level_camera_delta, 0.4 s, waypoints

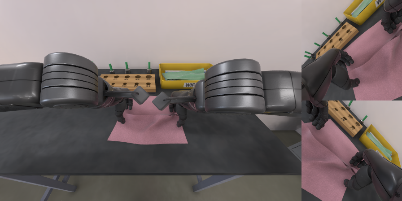R 90 287 226, 0 100 1, -16 -1 99, 51, tips 15 14 124, 21 79 126, 4 80 125, -13 80 122, -28 82 109. L -90 283 235, 0 100 1, -16 1 -99, 48, tips 15 -15 124, 21 -78 125, 4 -78 125, -13 -79 122, -28 -81 109. Base. Head 0 22. Camera 306, 0 68 73, 100 0 0

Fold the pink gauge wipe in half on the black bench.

R500505500t500500500i500500500m500500501r500500500l500500500 L500509500500500500501t500500500i500500500m500500500r500500500l500501500 B500500500 E500501
